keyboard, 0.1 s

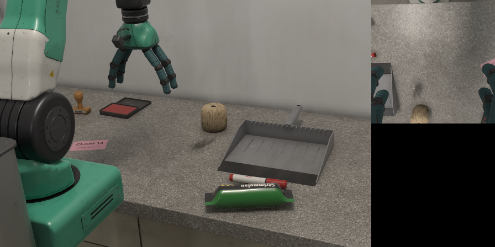R -130 406 1180, 0 100 0, -91 0 43, 126, tips 18 -74 147, 18 74 147, -18 74 147, -18 -74 147. Camera 637, -3 40 92, 100 7 0

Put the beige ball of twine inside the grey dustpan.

> thumb 0 1 0 index 0 -1 0 middle 0 -1 0 ring 0 1 0
